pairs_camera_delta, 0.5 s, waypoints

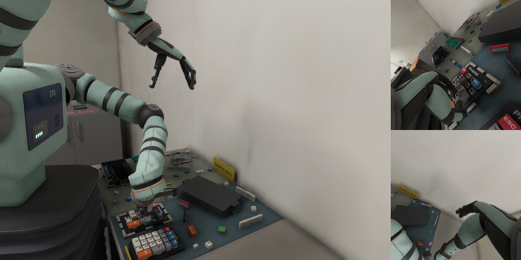R -60 -117 606, -2 95 30, 99 -1 12, 81, tips 13 -10 103, 18 89 104, 3 90 105. L -150 263 703, 0 95 30, 49 26 -83, 11, tips 14 -22 90, 15 -54 92, 5 -37 55. Base. Camera 1297, 2 -95 -30

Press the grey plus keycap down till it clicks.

R: position x=+0 y=+0 z=+0 rotation rx=-0.2 ry=+0.0 rz=+0.2 | L: position x=+13 y=+5 z=-16 rotation rx=+0.8 ry=+2.2 rz=-6.7 grip=+6 thumb thumb_x=+0 thumb_y=+3 thumb_z=+1 index index_x=-1 index_y=-6 index_z=+0 middle middle_x=+0 middle_y=+0 middle_z=+7
